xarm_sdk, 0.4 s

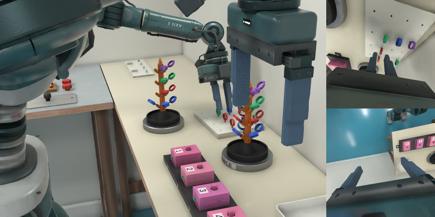R 315 -362 324, 0 0 -100, 0 100 0, 110. L 544 275 67, 2 -38 -93, 100 5 0, 21. Base. Camera 88 -767 515, 24 90 -37, 96 -27 -5
right.set_servo_cartesian([314.9, -362.4, 323.9, -180.0, 0.0, -179.9])
right.set_gripper_position(850)
left.set_servo_cartesian([544.4, 274.8, 66.6, 179.9, 22.1, 92.6])
left.set_gripper_position(161)
base.move(0.0, 0.0, 0.0)

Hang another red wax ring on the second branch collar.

left.set_servo_cartesian([544.7, 273.2, 56.6, 179.9, 22.2, 92.5])
base.move(0.0, 0.1, 0.0)
